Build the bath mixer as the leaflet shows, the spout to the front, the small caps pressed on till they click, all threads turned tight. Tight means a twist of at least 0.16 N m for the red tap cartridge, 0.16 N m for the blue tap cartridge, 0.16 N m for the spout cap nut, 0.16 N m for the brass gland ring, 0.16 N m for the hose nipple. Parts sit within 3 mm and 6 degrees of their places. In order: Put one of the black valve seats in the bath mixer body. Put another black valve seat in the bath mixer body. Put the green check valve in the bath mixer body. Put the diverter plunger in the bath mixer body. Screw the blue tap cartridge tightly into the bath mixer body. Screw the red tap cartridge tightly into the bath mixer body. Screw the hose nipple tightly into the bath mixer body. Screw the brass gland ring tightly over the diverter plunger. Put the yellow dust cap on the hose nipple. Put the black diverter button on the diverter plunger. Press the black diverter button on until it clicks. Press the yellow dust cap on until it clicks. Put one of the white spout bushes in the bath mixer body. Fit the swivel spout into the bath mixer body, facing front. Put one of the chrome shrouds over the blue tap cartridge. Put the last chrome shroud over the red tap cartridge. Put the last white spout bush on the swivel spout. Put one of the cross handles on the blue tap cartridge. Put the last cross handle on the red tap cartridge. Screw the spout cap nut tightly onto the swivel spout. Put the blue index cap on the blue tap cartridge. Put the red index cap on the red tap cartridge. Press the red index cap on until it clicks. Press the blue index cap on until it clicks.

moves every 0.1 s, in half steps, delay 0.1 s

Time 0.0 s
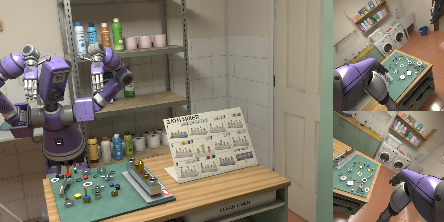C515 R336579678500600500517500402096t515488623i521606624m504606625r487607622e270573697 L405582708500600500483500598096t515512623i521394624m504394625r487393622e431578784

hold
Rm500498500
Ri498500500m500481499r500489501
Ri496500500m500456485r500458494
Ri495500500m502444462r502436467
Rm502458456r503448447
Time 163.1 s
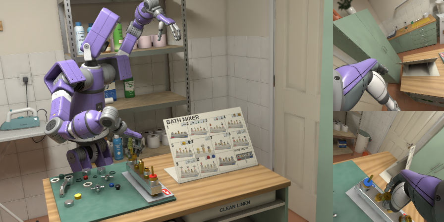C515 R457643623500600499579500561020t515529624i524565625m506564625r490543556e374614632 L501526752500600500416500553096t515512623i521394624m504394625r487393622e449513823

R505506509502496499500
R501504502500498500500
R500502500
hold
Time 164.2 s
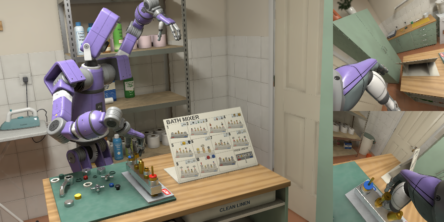C515 R459645626500600500576500565020t515529624i524565625m506564625r490543556e376614632 L501526752500600500416500554096t515512623i521394624m504394625r487393622e449513823

R500512500
R500510500
R501506502
hold
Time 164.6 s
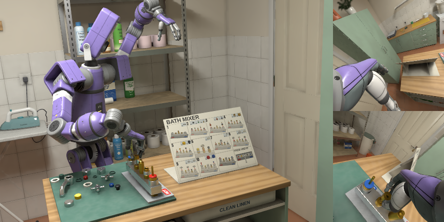C515 R459647626500600500576500565020t516529624i524565625m506564625r490543556e376615633 L501526752500600500416500554096t515512623i521394624m504394625r487393622e449513823

R500502500
hold
hold
Rt500510497
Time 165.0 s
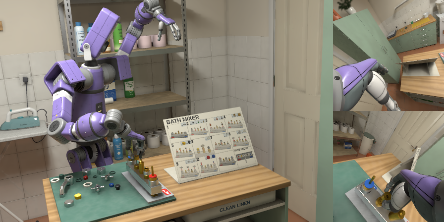C515 R459647626500600500576500565020t516529624i524565625m506564625r490543556e376615633 L501526752500600500416500554096t515512623i521394624m504394625r487393622e449513823

hold
R500504500
R500512500501500502500
R500520500
R500524500
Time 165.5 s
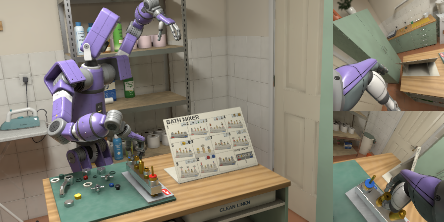C515 R459648626500600500576500565020t516529624i524565625m506564625r490543556e376615633 L501526752500600500416500554096t515512623i521394624m504394625r487393622e449513823

R500522500
R500514500
R500506500
hold
